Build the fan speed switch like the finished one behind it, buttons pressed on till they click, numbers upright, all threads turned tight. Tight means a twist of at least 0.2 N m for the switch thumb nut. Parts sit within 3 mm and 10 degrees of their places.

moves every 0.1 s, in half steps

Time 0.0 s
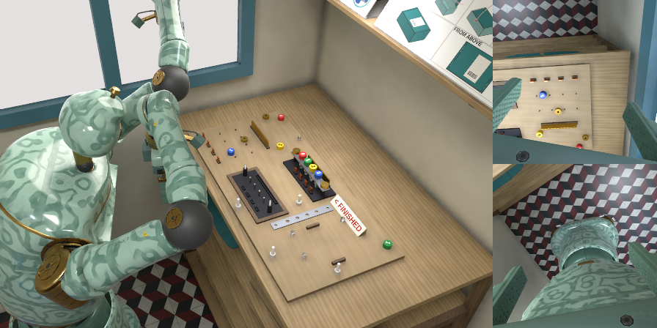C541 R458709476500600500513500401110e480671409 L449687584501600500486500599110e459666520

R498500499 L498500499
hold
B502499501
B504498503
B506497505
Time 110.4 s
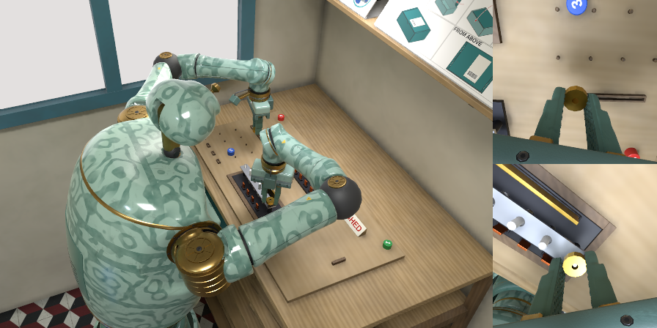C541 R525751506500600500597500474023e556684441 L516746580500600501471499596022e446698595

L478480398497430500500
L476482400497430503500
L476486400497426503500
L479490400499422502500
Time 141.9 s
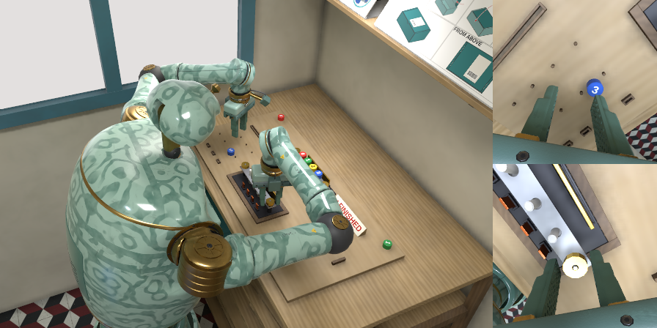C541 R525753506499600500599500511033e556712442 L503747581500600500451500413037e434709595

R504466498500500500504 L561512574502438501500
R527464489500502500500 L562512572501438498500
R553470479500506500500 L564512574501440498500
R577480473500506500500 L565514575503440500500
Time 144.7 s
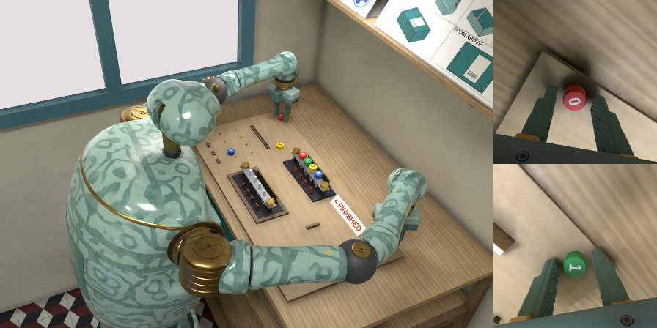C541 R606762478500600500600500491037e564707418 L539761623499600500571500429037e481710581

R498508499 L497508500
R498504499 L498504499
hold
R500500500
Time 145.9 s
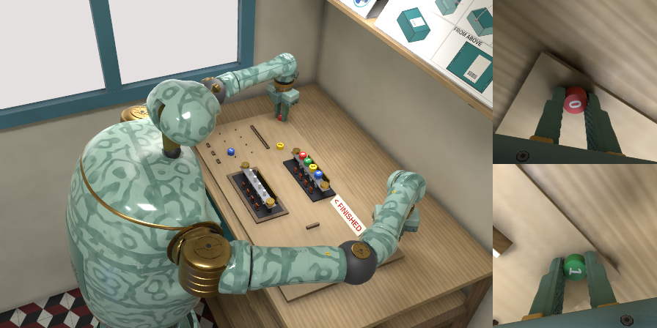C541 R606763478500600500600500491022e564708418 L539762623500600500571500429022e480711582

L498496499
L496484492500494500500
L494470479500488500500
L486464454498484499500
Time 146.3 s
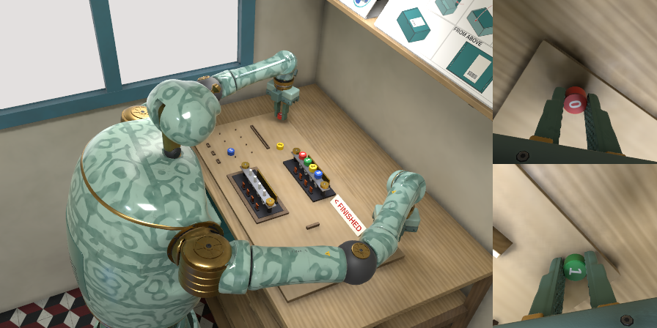C541 R606763478499600500600501491022e564708418 L538758620500600501575500434022e477711584

L478464432498480499500
L471466416499478502500
L467468402497476503500
L466470397496476502500
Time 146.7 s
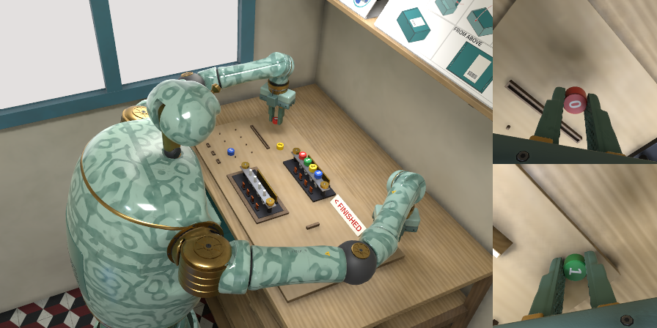C541 R606763478499600500600501491022e564708418 L532751601501600501585500447022e463712590

L466472394496478502500
L465474395497478503500
L465476395499478502500
L465478395497478500500
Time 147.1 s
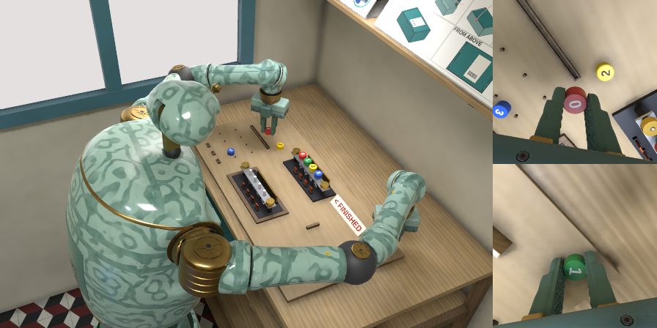C541 R606763478499600500600501491022e564708418 L525746578501600501593499462022e456707593

L466478394496476502500
L467480395497476503500
L466482394499478502500
L467486392499476502500
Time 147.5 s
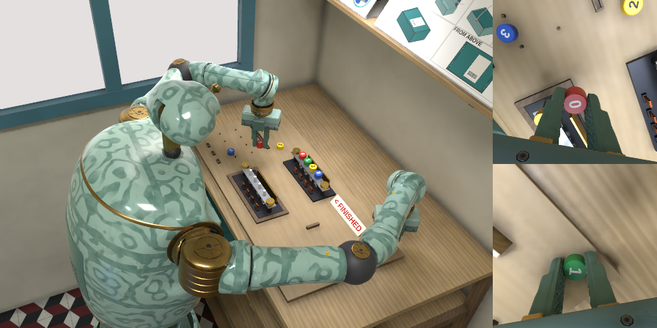C541 R606763478500600500600500491022e564708418 L517743555501600501598499479022e456702593

L467490395499474502500
L470496408499474502500
L474506424499476502500
L486518454499484502500
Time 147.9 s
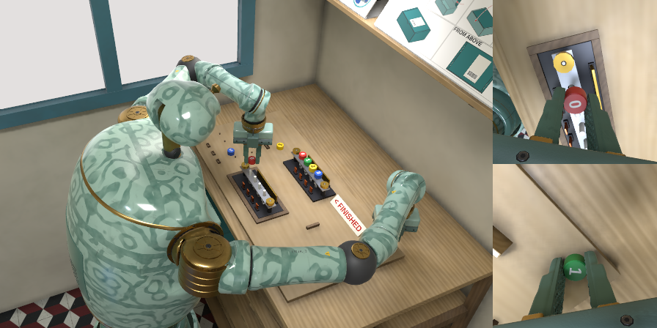C541 R606763478500600500600500491022e564708418 L512743537500600501600500497022e464698591

L496524483
L500518497497498500500
hold
hold
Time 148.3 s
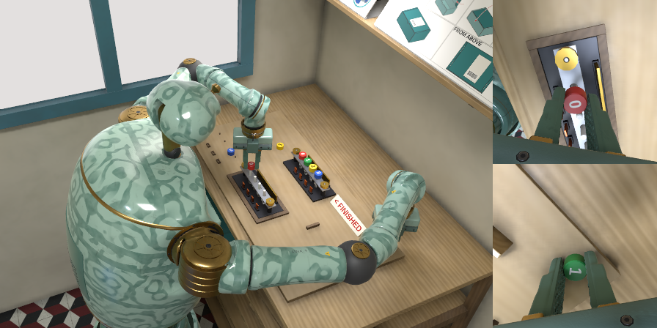C541 R606763478500600500600500491022e564708418 L512746537500600500600500499022e464700591

hold
L497502497501498498500
L497506497504498498500
L497512497
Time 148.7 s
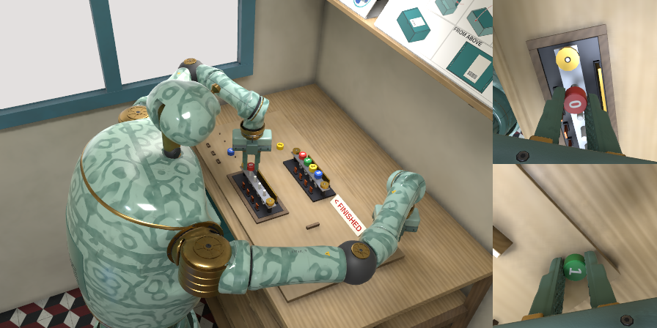C541 R606763478500600500600500491022e564708418 L511747536501600501600499500022e465700591

L498514499
L500516500
L500518500
L498520499
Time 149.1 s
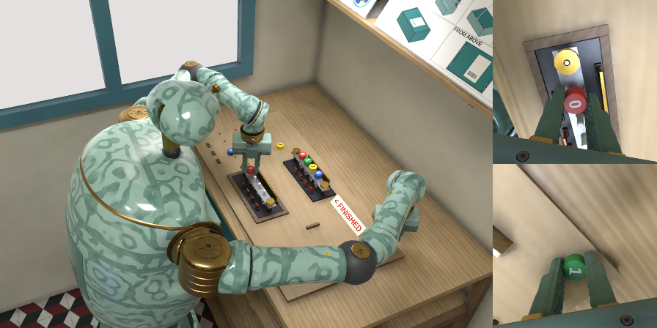C541 R606762478500600500600500491022e564708418 L511751536501600501600499500022e465702591

L498522499
hold
hold
L499512502
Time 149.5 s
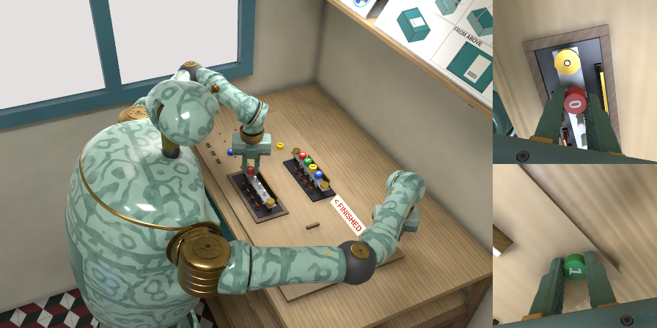C541 R605763478500600500600500491022e564708418 L511751536501600502600499500022e465703591

L497502500
L498498499
L498492499
hold
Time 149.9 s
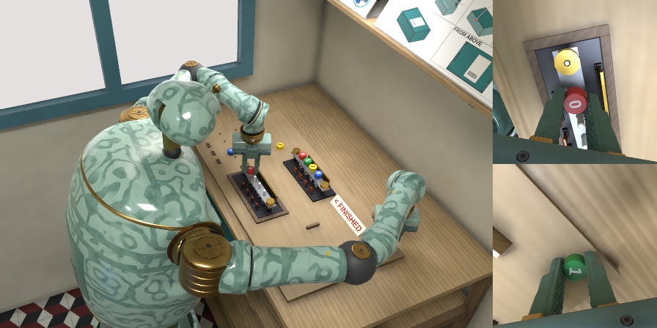C541 R606763478500600500600500491022e564708418 L511750536501600501600499500022e465702591

hold
hold
L500498500
L500498500501500498510
hold
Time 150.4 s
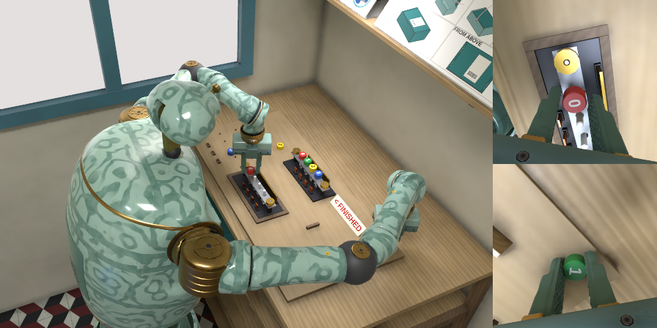C541 R606763478500600500600500491022e564708418 L512750536501600502600499500032e465702590

hold
hold
hold
hold
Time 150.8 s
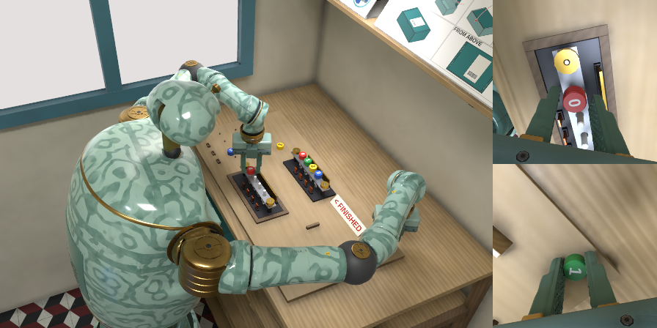C541 R606763478500600500600500491022e564708418 L512750536501600502600499500032e465702591

hold
L497490500
L497480500
L499478502
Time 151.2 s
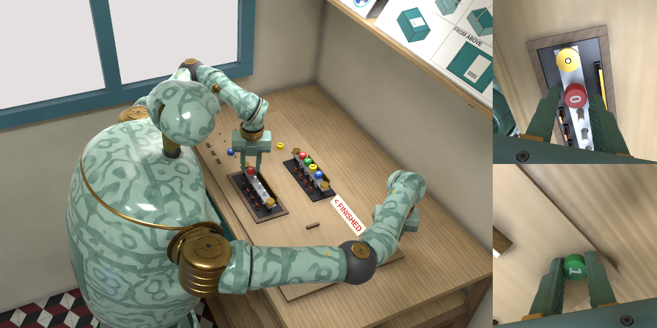C541 R606763478500600500600500491022e564708418 L511747536501600502600499500032e465700591

L500482500
L500490500
hold
L498498499
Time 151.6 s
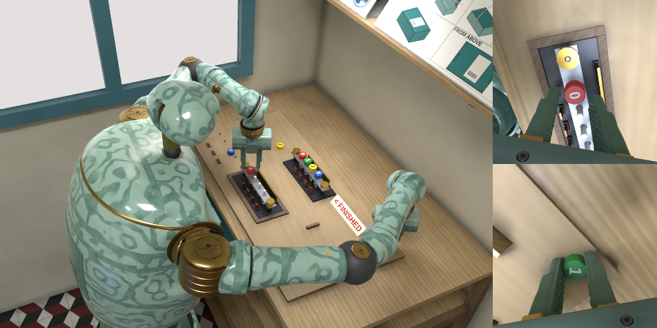C541 R606763478500600500600500491022e564708418 L511746536501600502600499500032e465699591

L498498499500500500468
hold
hold
hold
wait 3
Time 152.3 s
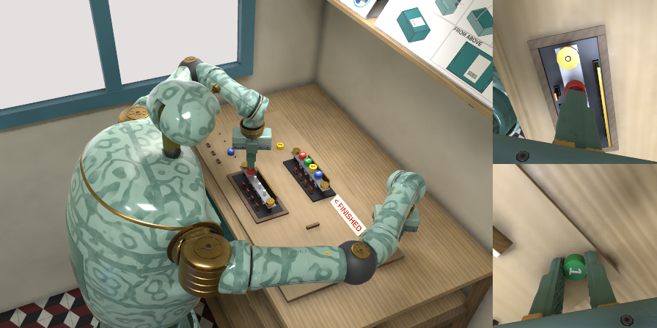C541 R606763478500600500600500491022e564708418 L511746536501600502600499500000e465699591

L500504500
L500512500
L498514499
L497514500
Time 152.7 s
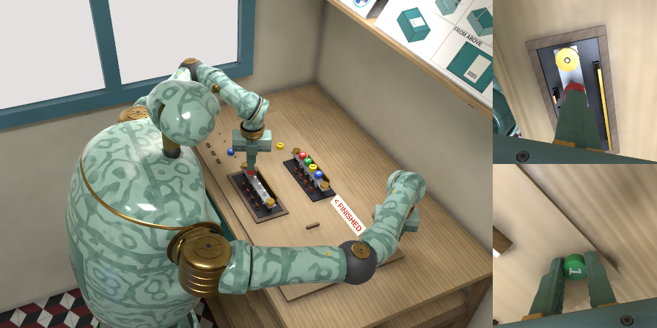C541 R606763478500600500600500491022e564708418 L511748536501600502600499500000e465700591

L497518500
L497524500
hold
hold
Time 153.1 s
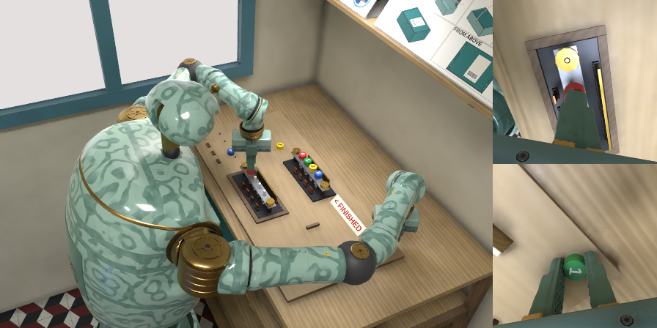C541 R605763478500600500600500491022e564708418 L511748536502600502600498500000e464700591

L497514500
L497500500
L498482499
L498466499
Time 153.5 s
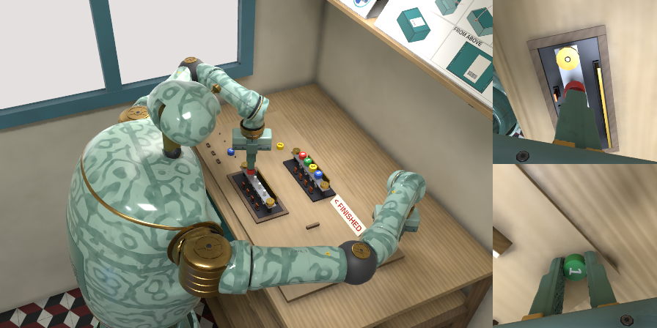C541 R606763478500600500600500491022e564708418 L511745536501600502600499500000e465699591

L498470499
hold
hold
hold
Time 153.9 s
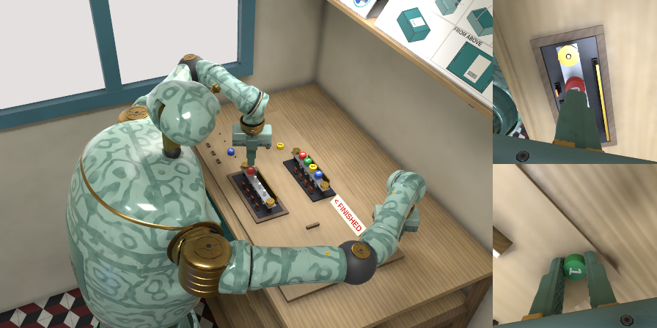C541 R606763478500600500600500491022e564708418 L511743536501600502600499500000e465696591

R493484502500498500500 L494500513500504500537
R486468507500492500500 L486504530500510500500
R466462519500486500500 L479506547500512500500
R445462532500480500500 L472508562500512500500
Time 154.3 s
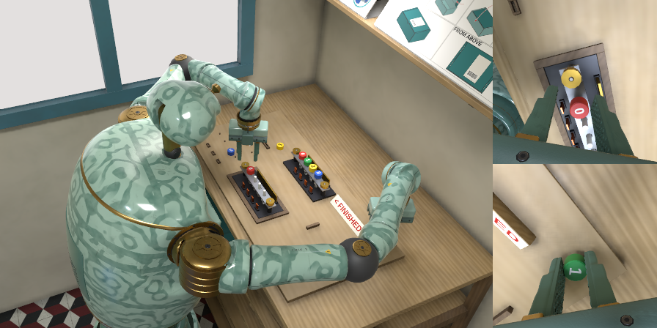C541 R600756481500600500600500499022e564705418 L508744544501600502600499493037e458698593

R428466539500478500500 L467512571499512502500
R419468545500478500500 L466516578499514502500
R416472548502480501500e496496520 L466518581500514500500
R416476548500480503500e495498527 L466520578500514500500
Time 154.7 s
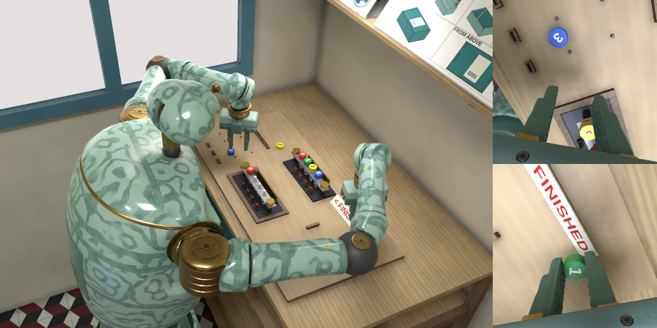C541 R583750491500600501599500515022e564703420 L501747562500600500598500482037e440701596

R414478548499480502500e495494535 L469522568500512500500
R414480548500480500500 L476522558500512500500
R416480548502480501500 L485520537500510500500
R415480549502480501500 L490518518500506500500
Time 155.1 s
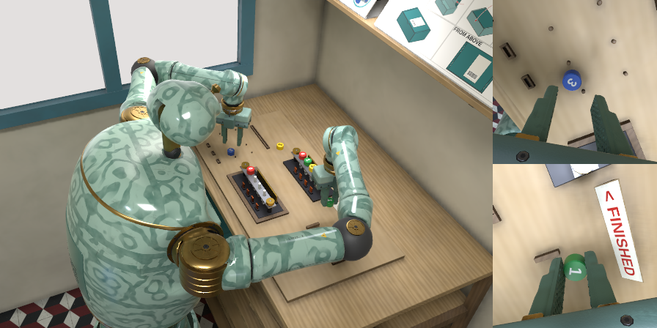C541 R564745502500600500595500531022e563701428 L496753572500600500597500474037e428703595

R416482548500482500500 L496512507
R416484548500482500500 L499502502
R414486548502480501500
R412488549502480501500 L498498499
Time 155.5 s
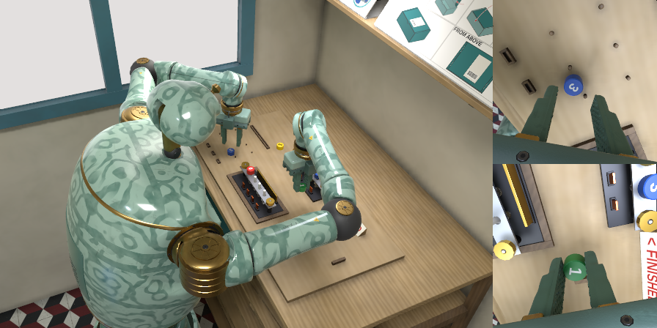C541 R545742513500600500590500544022e558699440 L496753573500600500597500474037e427703595

R415488549500480500500
R415490549500480500500
R412494549502478501500
R416496548502476501500
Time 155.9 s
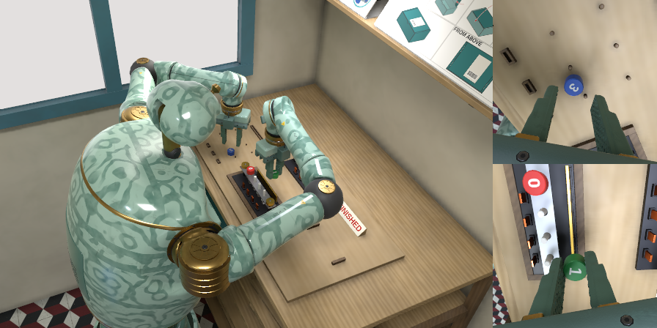C541 R525741524500600500581500559022e550697454 L496753573500600500597500474037e427703595

R426502542502476501500
R442512532500478500500
R468522517500486500500
R488524505
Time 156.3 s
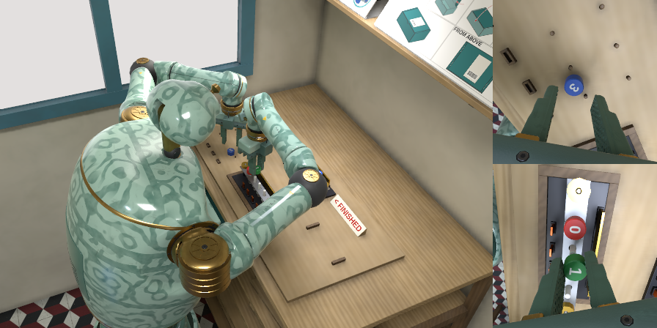C541 R515744530500600500573500569022e543698463 L496753573500600500597500474037e427703595

R498514499
hold
R500500500
hold
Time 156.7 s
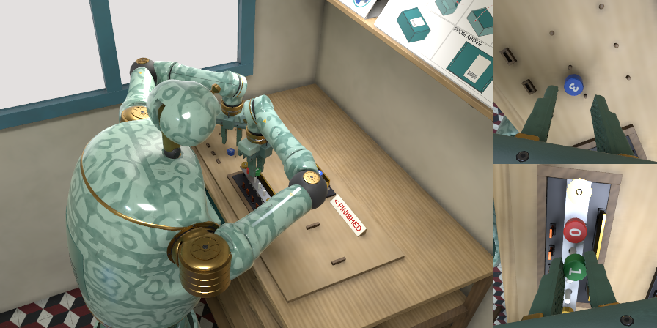C541 R515745530500600500573500569022e543699463 L496753573500600500597500474037e427703595

R498500499 L500502500
R496506499500498500500 L498518499
R494512498 L496534499
R496514499 L496534499
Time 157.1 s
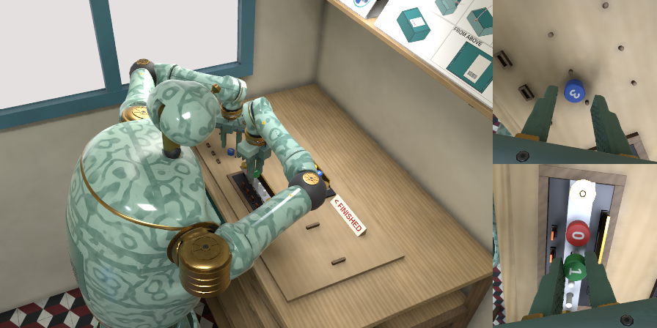C541 R514747530500600500572500569022e542700463 L495759573500600500597500474037e427704595

R497516500 L498528499
R498518499 L498516499
R498518499 L498510499
R498518499 L500504500
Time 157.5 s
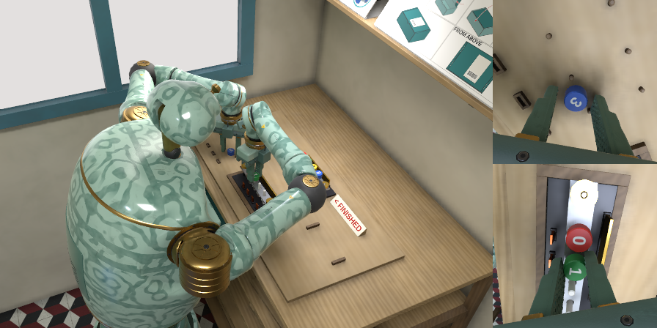C541 R514750530500600500572500569022e542703463 L495762573500600500597500474037e426705595

R498522499 L500502500
R498524499
R498522499498500499500
L502500501500500500463
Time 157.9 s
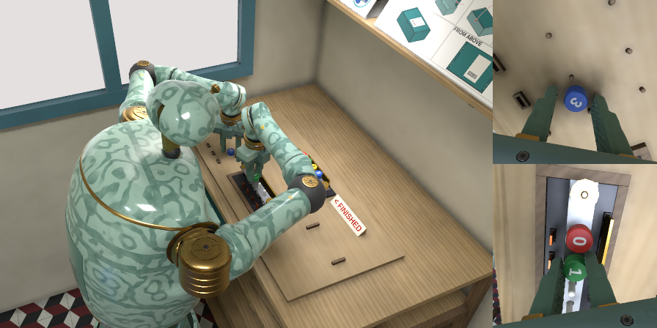C541 R514751530501600500572499569022e542703463 L495762573500600500597500474037e426706595

hold
hold
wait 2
R498512499
R498504499
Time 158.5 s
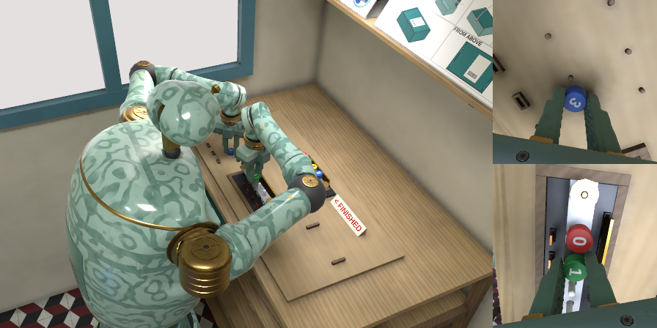C541 R514751530501600500572500569022e542703463 L495762573500600500597500474022e427706595

R498498499
R498494499
R498492499 L498498499
hold
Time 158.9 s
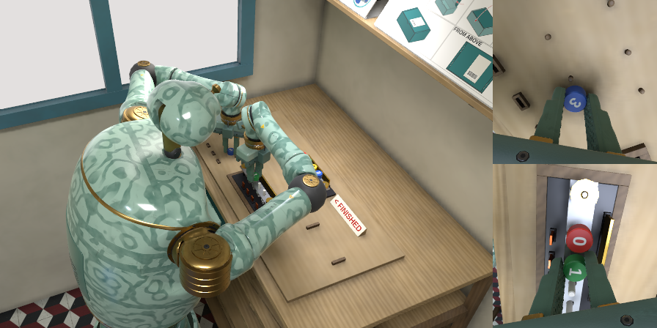C541 R514750530500600500572500569022e542702463 L495762573500600500597500474022e426706595

hold
R500496500
R500498500
R498500499500498500500e498508499
R498502499500494500510
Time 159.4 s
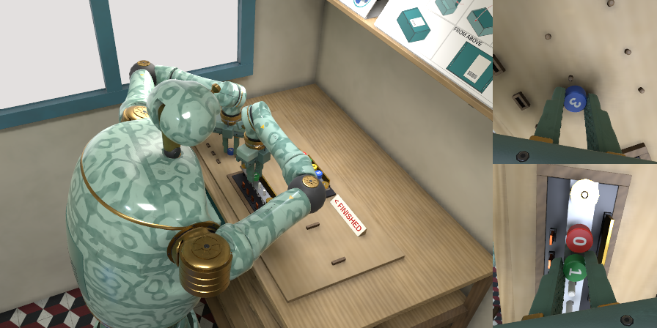C541 R514750530500600500571500570027e542703463 L495762573500600500597500474022e426705595

hold
hold
hold
R500498500 L500496500
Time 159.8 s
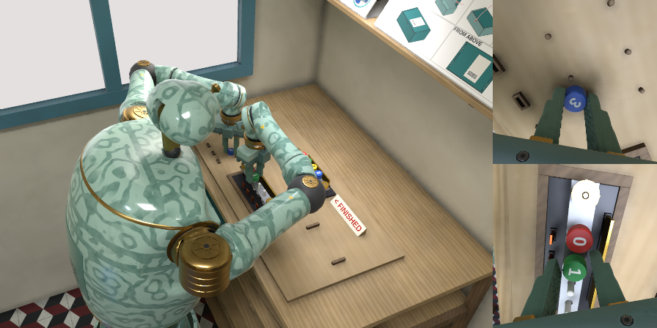C541 R514750530500600499570500571032e542703463 L495762573500600500597500474022e426705595

R498482499 L500480497503496500500
R501464496 L503464490502488501500
R513456472 L514454467500476500500
R526458446 L524452442500464500500
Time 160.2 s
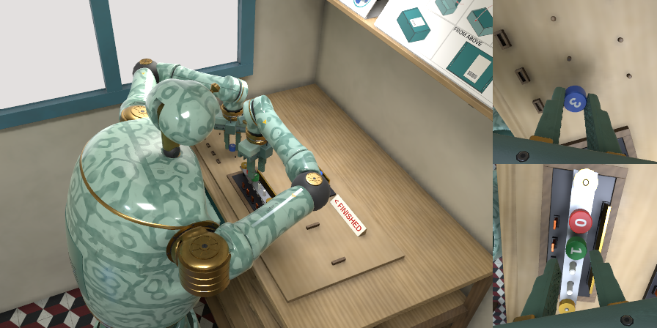C541 R516743526501600500570500571032e544699461 L498754568500600500599500488022e429704595

R538468423 L534454422499456502500
R544480406 L538458410499454502500
R547488399 L541464404499452502500
R546490400 L542468402500452500500
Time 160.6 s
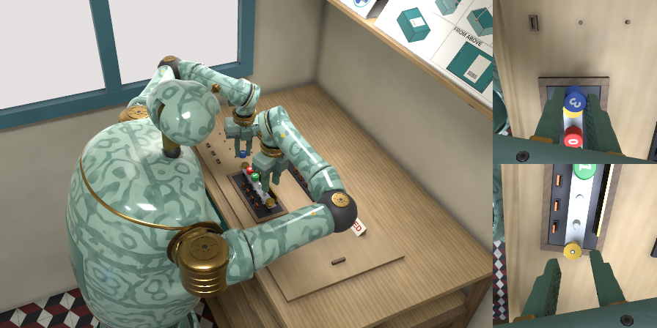C541 R526739506501600500570499571032e556697444 L506746549500600501597500523022e449701595

R546492400499500502500 L542472402500454500500
R546496400 L542476399499452502500
R541498412 L543482401499450502500
R534498427e517508420 L542488402498450499500
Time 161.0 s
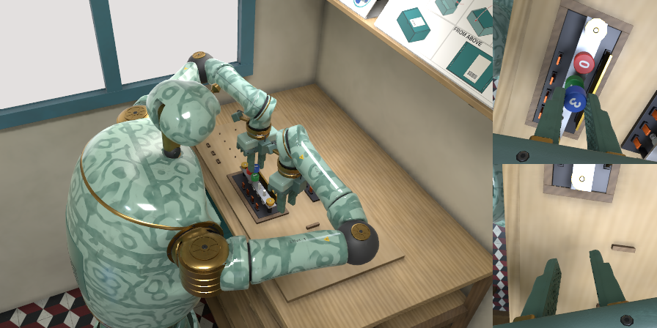C541 R536738486500600501570500571032e564697422 L516741527499600501583500556022e472692587

R525498445 L537498414498450499500
R515500463 L529510431498454499500
R507500482 L518520460498470499500
R501500496500500500500 L506526487498486499500
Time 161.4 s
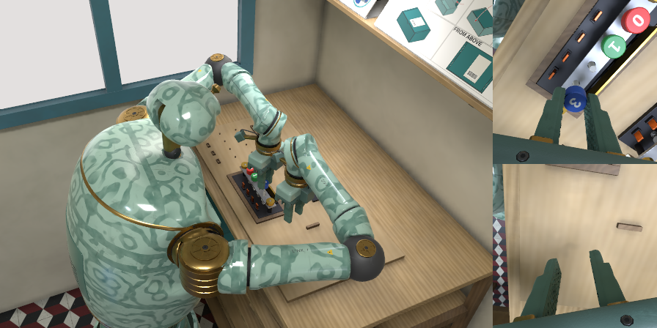C541 R539738479500600500570500571032e565698413 L521744514500600501564500577022e486688577

L500518500
hold
L498500499
hold
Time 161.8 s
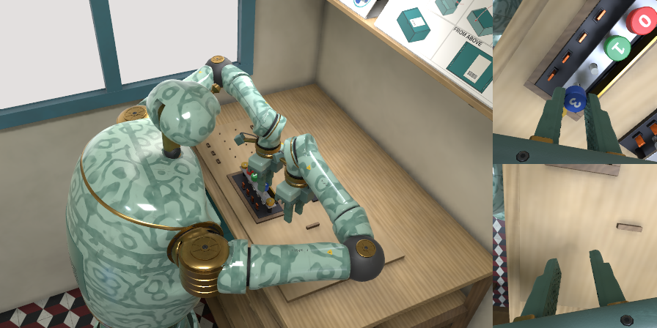C541 R539738479500600500570500571032e565698413 L521746514500600500563500577022e486690577

L500500500500498500500
L500504500
L500508500500496497500
L500512500
